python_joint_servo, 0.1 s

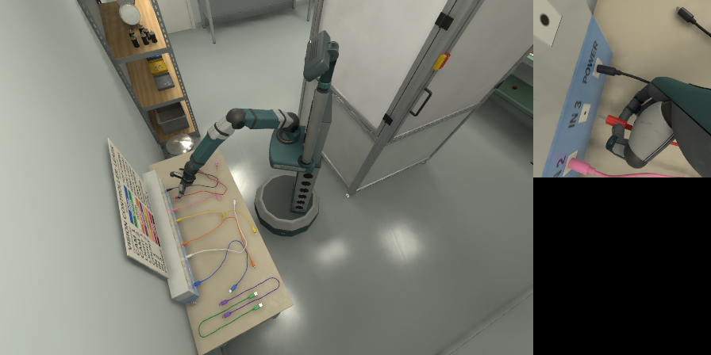R joints -36 56 79 18 118, 621 439 41, 18 79 -58, 37 -60 -71, 2, tips 20 34 106, 18 57 108, 6 45 63. Torso joints 621. Base. Camera 32 1003 1283, 8 -53 -84, -99 -16 1
arm.servo_j([-0.632, 0.980, 1.381, 0.306, 2.056])
arm.gripper.move(0.002)
arm.move_thumb(0.020, 0.034, 0.106)
arm.move_index(0.018, 0.057, 0.108)
arm.move_middle(0.006, 0.045, 0.063)
torso.move(0.621)
base.move(0.000, 0.000, 0.000)

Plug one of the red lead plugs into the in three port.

arm.servo_j([-0.632, 0.979, 1.382, 0.305, 2.056])
arm.gripper.move(0.000)
arm.move_thumb(0.020, 0.038, 0.104)
arm.move_index(0.019, 0.052, 0.106)
